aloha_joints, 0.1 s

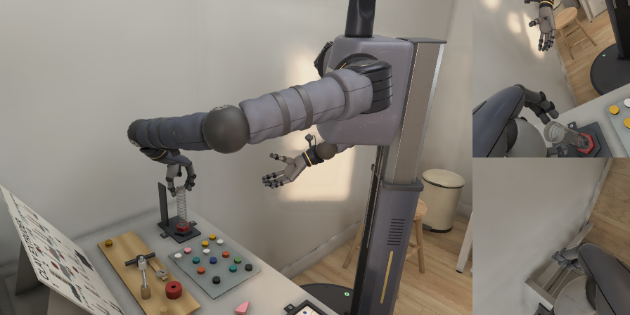R joints -60 19 -12 128 -69 -15 -125, 272 -201 96, 94 32 11, 20 -25 -95, 96, tips 15 -12 123, 21 106 124, 4 106 125, -13 107 122, -28 104 102. L joints 79 30 -96 69 122 -75 -93, 531 115 155, 0 1 -100, 57 82 1, 37, tips 15 -21 124, 24 -73 125, 6 -72 125, -10 -41 59, -21 -39 53. Torso joints 727. Base. Camera 279 1027 638, 9 -92 -38, -100 -10 0
[1.375, 0.517, -1.669, 1.209, 2.131, -1.315, -1.624, 0.38, 0.015, -0.021, 0.124, 0.024, -0.073, 0.125, 0.006, -0.072, 0.125, -0.010, -0.041, 0.059, -0.021, -0.039, 0.053, -1.040, 0.333, -0.203, 2.226, -1.201, -0.259, -2.175, 1.00, 0.015, -0.012, 0.123, 0.021, 0.106, 0.124, 0.004, 0.106, 0.125, -0.013, 0.107, 0.122, -0.028, 0.104, 0.102, 0.727, 0.000, 0.000, 0.000]

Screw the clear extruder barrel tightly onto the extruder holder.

[1.387, 0.667, -1.706, 1.437, 2.064, -0.973, -1.178, 0.40, 0.015, -0.020, 0.124, 0.024, -0.073, 0.125, 0.006, -0.074, 0.125, -0.010, -0.041, 0.063, -0.021, -0.039, 0.056, -1.040, 0.333, -0.203, 2.225, -1.201, -0.259, -2.174, 1.00, 0.015, -0.012, 0.123, 0.021, 0.106, 0.124, 0.004, 0.106, 0.125, -0.013, 0.107, 0.122, -0.028, 0.104, 0.102, 0.727, 0.000, 0.000, 0.000]
